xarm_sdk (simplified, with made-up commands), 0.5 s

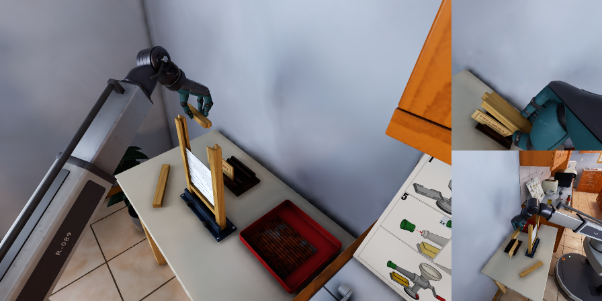R 743 127 325, -2 -4 -100, 96 -27 -1, 20, tips 16 26 123, 21 61 122, 3 61 123, -12 61 119, -27 58 108. Base. Camera 229 -440 798, 57 50 -64, 64 -77 -4
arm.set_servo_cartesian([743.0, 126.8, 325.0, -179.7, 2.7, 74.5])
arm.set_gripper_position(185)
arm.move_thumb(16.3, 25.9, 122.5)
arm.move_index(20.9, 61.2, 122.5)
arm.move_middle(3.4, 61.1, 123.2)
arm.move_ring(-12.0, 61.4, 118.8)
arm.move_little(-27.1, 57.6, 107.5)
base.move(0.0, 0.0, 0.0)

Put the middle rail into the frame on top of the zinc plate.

arm.set_servo_cartesian([686.6, 60.2, 402.5, -179.8, 3.2, 75.0])
arm.set_gripper_position(49)
arm.move_thumb(16.3, 51.9, 112.5)
arm.move_index(20.0, 48.1, 118.7)
arm.move_middle(4.1, 52.1, 120.2)
arm.move_ring(-11.8, 59.6, 118.2)
arm.move_little(-27.1, 58.2, 107.6)
base.move(0.0, -0.1, 0.0)
